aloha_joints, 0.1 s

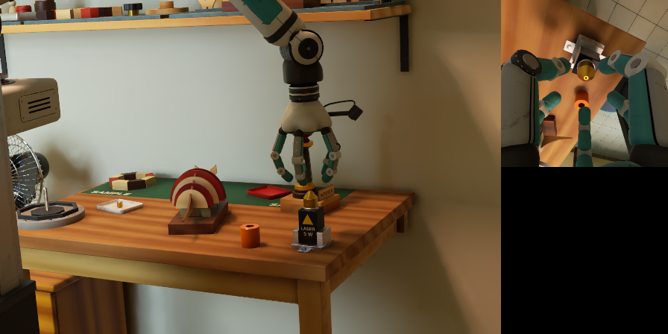R joints 56 53 84 1 42 165, 410 -510 149, 2 -2 -100, -75 66 -2, 64, tips 0 -40 146, 38 -12 146, 23 32 146, -23 32 146, -39 -12 146. Torso joints 869. Base. Camera -1181 -877 510, 94 29 -20, 28 -96 -6
[0.973, 0.919, 1.466, 0.012, 0.731, 2.884, 0.40, 0.000, -0.040, 0.146, 0.038, -0.012, 0.146, 0.023, 0.032, 0.146, -0.023, 0.032, 0.146, -0.039, -0.012, 0.146, 0.869, 0.000, 0.000, 0.000]

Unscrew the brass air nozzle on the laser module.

[0.973, 0.947, 1.430, 0.006, 0.761, 2.929, 0.41, 0.000, -0.039, 0.146, 0.037, -0.012, 0.146, 0.023, 0.032, 0.146, -0.023, 0.032, 0.146, -0.039, -0.012, 0.146, 0.869, 0.000, 0.000, 0.000]
